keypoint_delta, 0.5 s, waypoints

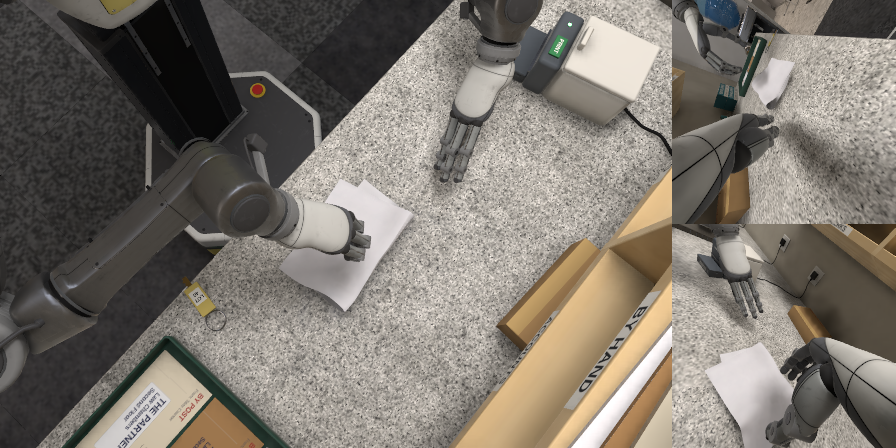R -24 828 177, -6 100 0, 99 6 -14, 71, tips 11 7 134, 25 95 135, 7 93 136, -11 94 131. L 251 908 380, 40 89 -23, 63 -8 77, 38, tips 31 -105 101, 28 -152 108, 5 -165 110, -19 -157 105. Camera 953, -1 97 23, 100 1 0

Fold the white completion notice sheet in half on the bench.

R524512550547512502508488467t501507500i500493500m500494500r500494500 L507503505501501502495501495t500500500i501497496m500500500r500500500
